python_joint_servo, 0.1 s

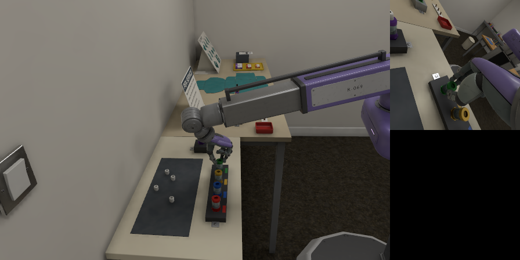R joints -18 79 219 -17 -112 152, 635 127 66, 0 0 -100, -71 -70 0, 19, tips 15 29 122, 24 63 123, 6 62 123, -8 28 64, -17 31 56. Torso joints 697. Base. Camera 423 1030 671, 28 -84 -46, -96 -29 -6
arm.servo_j([-0.318, 1.386, 0.219, -0.294, -1.963, 2.653])
arm.gripper.move(0.019)
arm.move_thumb(0.015, 0.029, 0.122)
arm.move_index(0.024, 0.063, 0.123)
arm.move_middle(0.006, 0.062, 0.123)
arm.move_ring(-0.008, 0.028, 0.064)
arm.move_little(-0.017, 0.031, 0.056)
torso.move(0.697)
base.move(0.000, 0.000, 0.000)

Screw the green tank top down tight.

arm.servo_j([-0.319, 1.386, 0.219, -0.294, -1.963, 2.654])
arm.move_thumb(0.015, 0.028, 0.122)
arm.move_index(0.024, 0.064, 0.123)
arm.move_middle(0.006, 0.063, 0.123)
arm.move_ring(-0.009, 0.028, 0.064)
arm.move_little(-0.017, 0.031, 0.055)
